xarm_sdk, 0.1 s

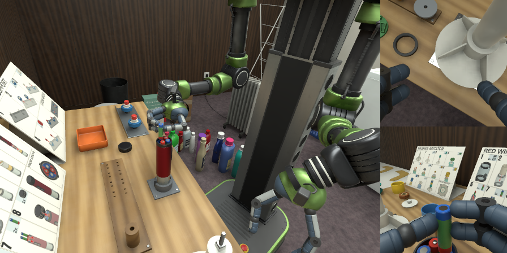R 520 -87 236, 87 50 -6, 50 -87 5, 9, tips 0 -13 128, 12 14 130, -12 13 130. L 511 290 170, 52 8 -85, 16 -99 0, 69, tips 0 44 146, 12 -43 147, -12 -43 147. Base. Camera 826 335 573, -61 -60 -52, -74 67 8
right.set_servo_cartesian([520.1, -86.7, 236.5, 136.9, -85.6, 73.0])
right.set_gripper_position(62)
right.move_thumb(0.0, -13.0, 128.2)
right.move_index(11.5, 13.9, 130.0)
right.move_middle(-11.5, 12.5, 130.2)
left.set_servo_cartesian([510.6, 289.7, 169.6, -180.0, -31.9, 9.0])
left.set_gripper_position(468)
left.move_thumb(0.0, 44.0, 145.7)
left.move_index(11.5, -42.6, 146.7)
left.move_middle(-11.5, -42.6, 146.7)
base.move(0.0, 0.0, 0.0)

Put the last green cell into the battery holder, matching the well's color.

right.set_servo_cartesian([520.2, -86.8, 230.8, 142.6, -85.3, 67.3])
right.set_gripper_position(0)
right.move_thumb(0.0, -7.2, 125.3)
right.move_index(11.5, 9.3, 128.0)
right.move_middle(-11.5, 6.9, 127.8)
left.set_servo_cartesian([510.5, 289.8, 169.6, -180.0, -31.8, 9.0])
left.set_gripper_position(472)
left.move_thumb(0.0, 44.3, 145.7)
left.move_index(11.5, -42.9, 146.7)
left.move_middle(-11.5, -42.9, 146.7)
